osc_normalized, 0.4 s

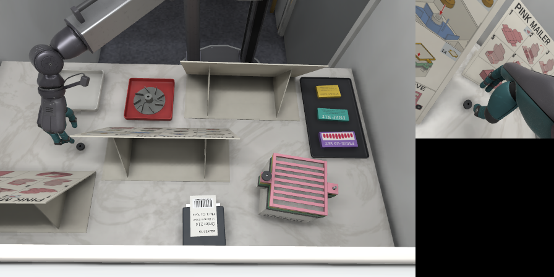R 664 -548 112, 0 0 -100, 99 -16 0, 37, tips 15 22 122, 24 73 123, 6 73 123, -8 32 78, -18 33 71. Base. Camera 1035 -163 902, -40 4 -92, 4 100 3

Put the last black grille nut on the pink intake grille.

[0.017, -0.050, -0.409, -0.010, 0.002, 0.011, 0.20, 0.000, 0.000, 0.000, 0.000, 0.000, 0.000, 0.000, 0.000, 0.000, 0.000, 0.000, 0.000, 0.000, 0.000, 0.000, 0.000, 0.000, 0.000]
